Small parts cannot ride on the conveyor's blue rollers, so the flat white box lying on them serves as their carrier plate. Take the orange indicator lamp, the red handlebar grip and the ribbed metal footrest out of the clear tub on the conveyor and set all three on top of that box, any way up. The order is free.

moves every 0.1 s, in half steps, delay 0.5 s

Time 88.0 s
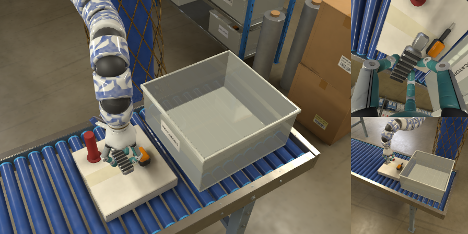C547 R459713406500600501585500553034t500468647i516515643m484515644e446643471

hold
hold
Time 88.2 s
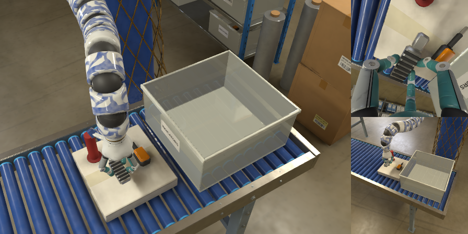C547 R457723406500600501585500553034t500468647i516515643m485515643e443647470

hold
Ri496491497m504491497
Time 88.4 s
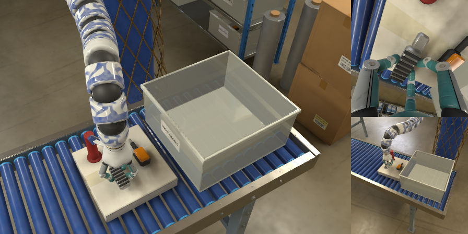C547 R457727406500600501585500553034t500468647i516515643m485515643e443648470

hold
R503494503
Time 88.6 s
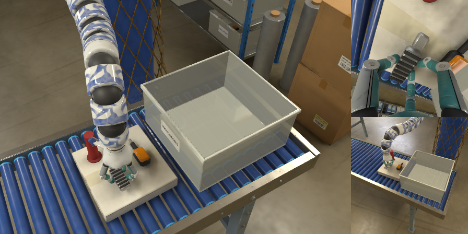C547 R457728406500600500585500553034t500468647i516515643m485515643e443649470

hold
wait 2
R499498502
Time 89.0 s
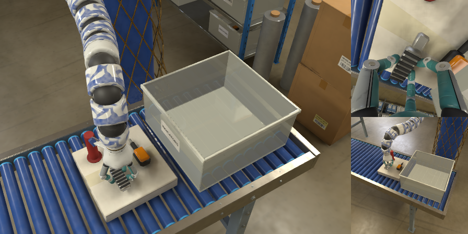C547 R457728406500600500585500553034t500468647i516515643m484515643e443649470

R499512502
R499526502
R501532503
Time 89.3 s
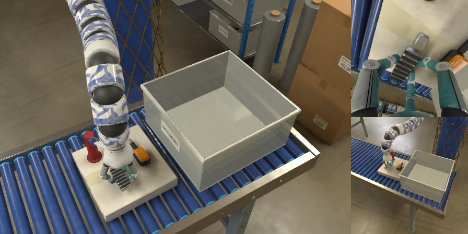C547 R457728406500600500585500553034t500468647i516515643m484515643e443649471

R500528500
R499516502
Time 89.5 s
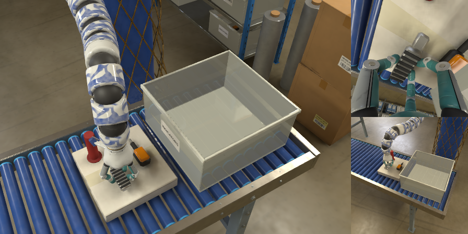C547 R457728406500600500585500553034t500468647i516515643m484515643e443649470

hold
Rm503490497
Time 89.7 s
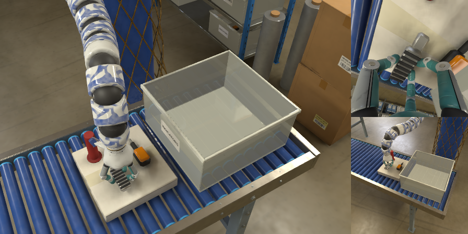C547 R457730406500600500585500553034t500468647i516515643m484515643e443649470

hold
hold
